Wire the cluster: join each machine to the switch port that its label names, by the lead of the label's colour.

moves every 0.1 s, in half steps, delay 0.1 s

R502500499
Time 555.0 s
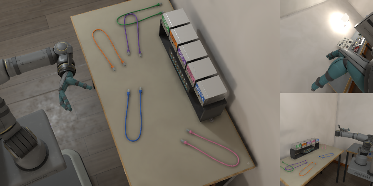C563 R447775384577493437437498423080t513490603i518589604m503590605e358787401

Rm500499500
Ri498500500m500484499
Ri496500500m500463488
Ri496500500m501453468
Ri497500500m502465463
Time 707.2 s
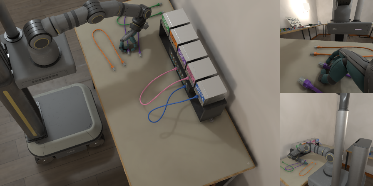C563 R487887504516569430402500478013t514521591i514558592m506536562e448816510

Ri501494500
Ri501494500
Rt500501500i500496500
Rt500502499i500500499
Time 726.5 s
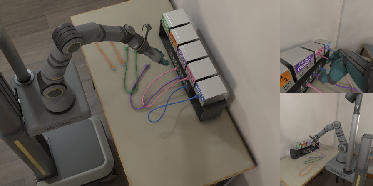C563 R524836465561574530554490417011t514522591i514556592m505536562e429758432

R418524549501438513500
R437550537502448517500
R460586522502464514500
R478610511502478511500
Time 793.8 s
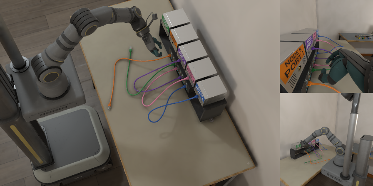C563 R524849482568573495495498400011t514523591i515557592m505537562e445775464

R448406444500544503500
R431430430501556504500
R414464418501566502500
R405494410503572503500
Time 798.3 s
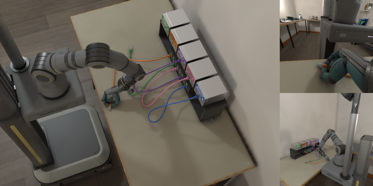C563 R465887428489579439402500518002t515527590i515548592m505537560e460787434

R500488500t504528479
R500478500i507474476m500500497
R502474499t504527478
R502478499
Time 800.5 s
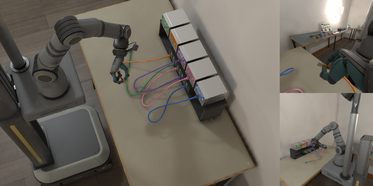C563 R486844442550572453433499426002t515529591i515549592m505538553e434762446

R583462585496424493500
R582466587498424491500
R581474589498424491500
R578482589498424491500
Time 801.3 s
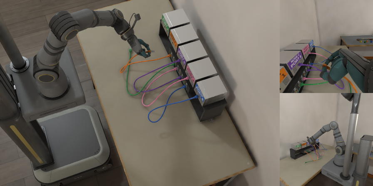C563 R514836474575565512518497402002t515529591i515549592m505538553e432761448

R559556560503430492500
R551560543505448493500
R545552530508470493500
R539538517508486493500
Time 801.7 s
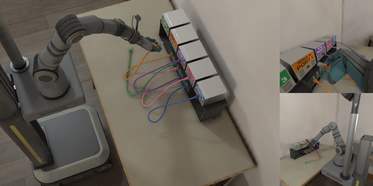C563 R524845486568562540553496416002t515529591i515549592m505538553e439766447

R535530509506492495500
R528522505503496495500
R521518503503496497500
R513510502
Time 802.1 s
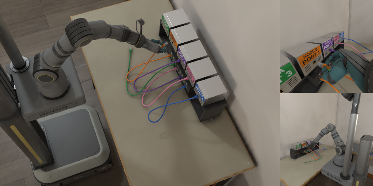C563 R529850488568558545557497418002t515529591i515549592m505538553e445770447

hold
hold
hold
R507498502500502497500
R514498504
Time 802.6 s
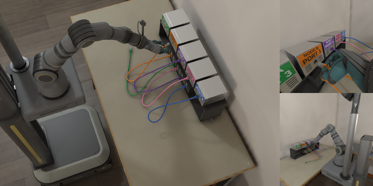C563 R531851489567557546558498419002t515529591i515549592m505538553e446771447

R518500505
R515500505
R514498504
R511498504
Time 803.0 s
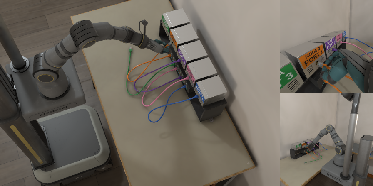C563 R533851490568557546557497418002t515529591i515549592m505538553e448772448

hold
hold
hold
R499500498
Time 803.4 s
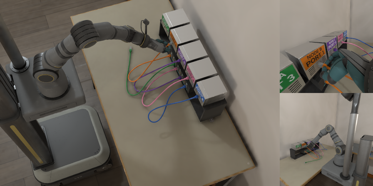C563 R534850490568557546557497418002t515529591i515549592m505538553e448773448

R497500497
R497502497
R500502497
hold
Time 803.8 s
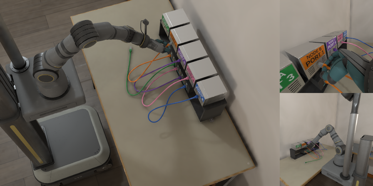C563 R534851490568557546557497418002t515529591i515549592m505538553e448772448

R504502499
R504502499
R503504497
R502506499
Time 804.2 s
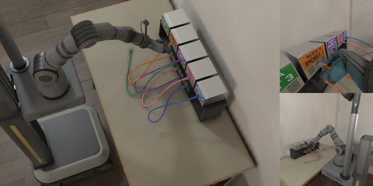C563 R534851490568557546557497418002t515529591i515549592m505538553e448773448

R502506499
R503506497
hold
R503502495
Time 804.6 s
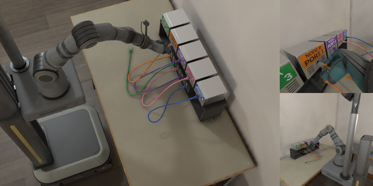C563 R535852489569556546557497418002t515529591i515549592m505538553e449773448

R505502493
hold
R503500495
hold
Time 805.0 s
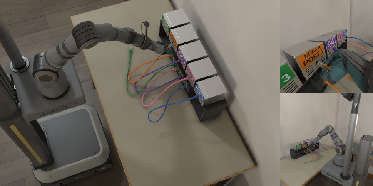C563 R535852489568556546557497418002t515529591i515549593m505538553e449774448

hold
hold
hold
hold
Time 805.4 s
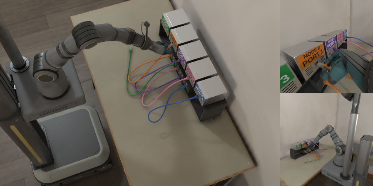C563 R535852489569557546557497418002t514529591i515549593m505538553e449773447

R502502499
hold
R502504499
hold
hold
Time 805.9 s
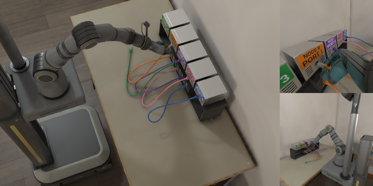C563 R535853489569556546557497418002t514529591i516549593m505538553e449774447

hold
hold
hold
hold
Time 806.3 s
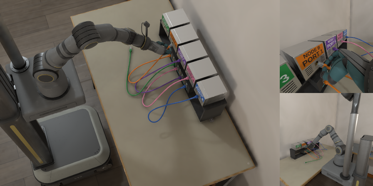C563 R535853489569556546557497418002t514529591i516549593m505538553e449774447

R503502500502504509500
R503500500502506514500
R501498502500510518500
R501496502495514518500
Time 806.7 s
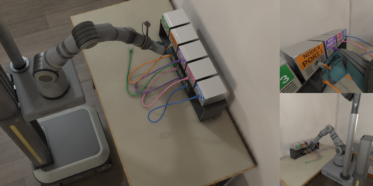C563 R535853489567559545556500417002t514529591i516549593m505538553e449773448

R501496504490516516500
R501496504488518516500
R501496504489518518500
R501496504489516518500
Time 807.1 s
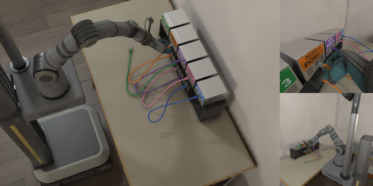C563 R535852489565568535547500412002t514529591i516549593m505538553e449774450

R501496502490516516500
R503496503490516516500
R501498504492516518500
R503498503492516518500
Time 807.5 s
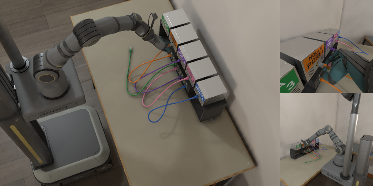C563 R534851489560576525539499408002t514529591i516549593m505538553e450776452

R503496503493516517500
R503496503492516515500
R503496503493514514500
R503498503495512512500
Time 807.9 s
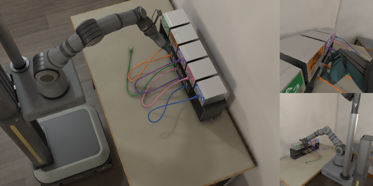C563 R534851490555582516530498405002t514529591i516549593m505538553e453779455

R504498505497510508500
R503498503500510506500
R503498503500506503500
hold
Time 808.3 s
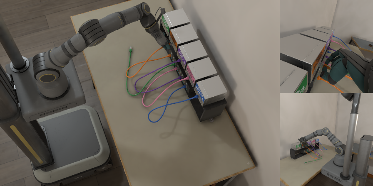C563 R534850490551585511524498403002t514529590i516549593m505538553e454782457

hold
Rt505526479i507473473m500500499
hold
hold
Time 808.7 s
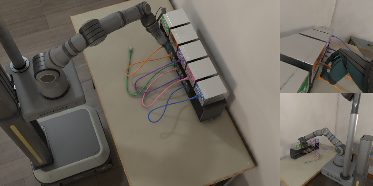C563 R534850490551585511523498403002t514529591i515549593m505538552e454782457

R504500499
R507500502500500497500
R510500502
R511500504
R513500502
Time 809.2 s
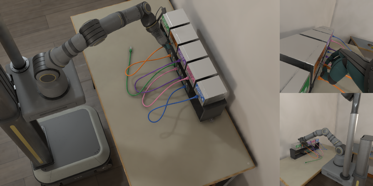C563 R535850491552585511523498403002t514529590i515549593m505538552e454783457

R514502504
R517502504
R519502507
R519502507
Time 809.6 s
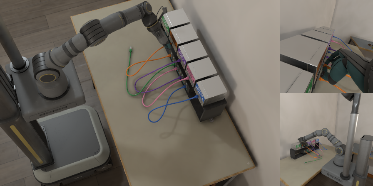C563 R537850491552585511523498403002t513529590i515549593m505538552e455784458

R518502505502500499500
Rt506526479i507473475
hold
hold
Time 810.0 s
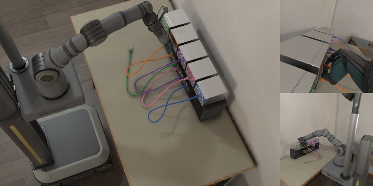C563 R537850492553584511523498403001t512530590i515550593m505538552e455785458

R511504501
R506504500
R500504497
R496504495
hold
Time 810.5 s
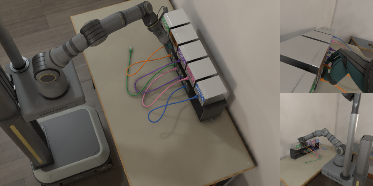C563 R537850491553584511523498403001t512529590i515550593m505538552e455784458

hold
hold
R502502499t505521486i505477482
R503502500t501508496i501491495
Rt500499500i500501500
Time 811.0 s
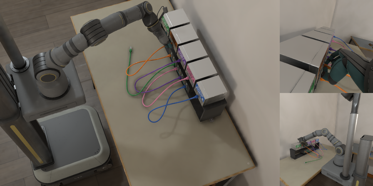C563 R537850491553584511523498403002t512529590i516549593m505538552e455784458

R503500500
R499492498t500498500i500502500
R495482497t500497500i500503500
R481464490t501494500i500506499m500500502
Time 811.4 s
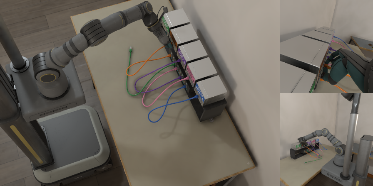C563 R537850492553584511523498403004t512527590i515551593m505538552e454783457

R467448487i499505499m500499505
R454434482t502497500m500498506
R447432480m500499506
R461452483m500500505
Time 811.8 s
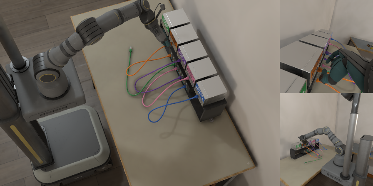C563 R531841489553584511523498403011t513522590i514557592m505536558e448774454

R481474490t501500501
hold
Rm500500501
R500500500
